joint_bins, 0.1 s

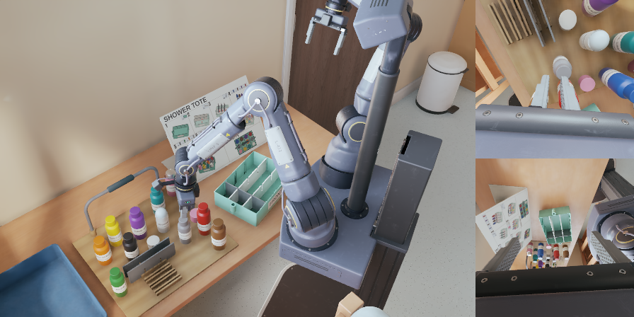R joints -27 -10 -60 81 -4 101 -112, 279 -443 470, 8 38 -92, -98 21 0, 110. L joints -41 49 -63 108 31 38 11, 461 256 185, 9 9 -99, 67 -74 0, 17. Torso joints 592. Base. Camera -168 1067 1412, 33 -63 -70, -89 -46 0

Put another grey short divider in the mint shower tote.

128 128 128 128 128 128 128 255 140 132 124 117 130 133 136 39 128 128 128 128
